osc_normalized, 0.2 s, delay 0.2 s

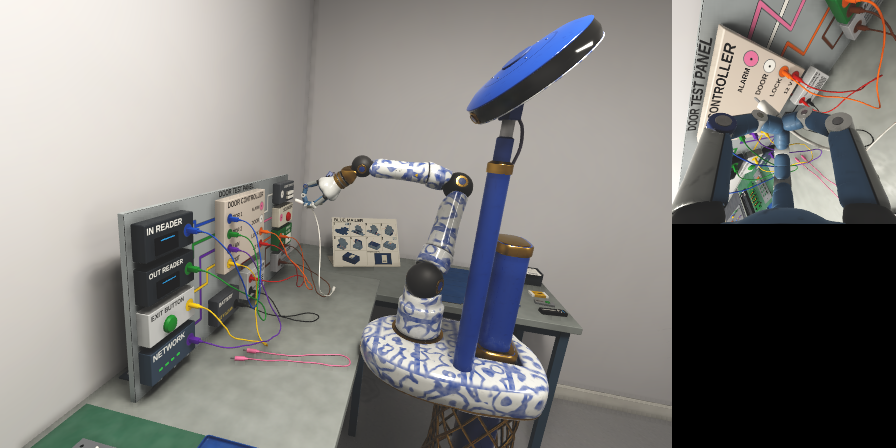R 504 -161 416, 78 -2 -62, -62 3 -78, 0, tips 0 -9 131, 8 1 134, -7 1 134. Base. Camera 137 1055 663, 19 -95 -24, -97 -22 8

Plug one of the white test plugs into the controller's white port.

[0.255, -0.029, -0.151, 0.001, 0.159, -0.007, 0.79, 0.000, 0.000, 0.000, 0.000, 0.000, 0.000, 0.000, 0.000, 0.000, 0.000, 0.000, 0.000]
